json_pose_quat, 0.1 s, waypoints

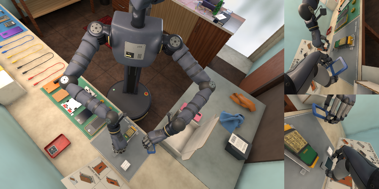R 654 -27 64, 37 -25 -89, 59 81 2, 21, tips 15 21 124, 15 71 125, 6 44 65, -10 41 58, -21 40 53. L 607 164 81, 41 -7 -91, -11 99 -13, 42, tips 15 -19 124, 21 -76 126, 4 -76 125, -13 -75 122, -27 -71 109. Base. Camera 777 10 958, -49 8 -87, -7 99 13
{"right": {"position": [0.654, -0.027, 0.064], "rotation": [0.222, 0.305, 0.924, -0.060], "gripper": 0.021, "thumb": [0.015, 0.021, 0.124], "index": [0.015, 0.071, 0.125], "middle": [0.006, 0.044, 0.065], "ring": [-0.010, 0.041, 0.058], "little": [-0.021, 0.040, 0.053]}, "left": {"position": [0.607, 0.164, 0.081], "rotation": [0.207, -0.070, 0.975, -0.051], "gripper": 0.042, "thumb": [0.015, -0.019, 0.124], "index": [0.021, -0.076, 0.126], "middle": [0.004, -0.076, 0.125], "ring": [-0.013, -0.075, 0.122], "little": [-0.027, -0.071, 0.109]}, "base": [0.000, 0.000, 0.000]}

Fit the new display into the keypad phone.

{"right": {"position": [0.602, -0.001, 0.063], "rotation": [0.257, 0.310, 0.914, -0.057], "gripper": 0.007, "thumb": [0.016, 0.032, 0.122], "index": [0.016, 0.060, 0.123], "middle": [0.007, 0.045, 0.063], "ring": [-0.010, 0.041, 0.056], "little": [-0.021, 0.041, 0.052]}, "left": {"position": [0.607, 0.164, 0.082], "gripper": 0.028, "thumb": [0.018, -0.059, 0.109], "index": [0.021, -0.051, 0.119], "middle": [0.004, -0.061, 0.120], "ring": [-0.013, -0.070, 0.121]}}
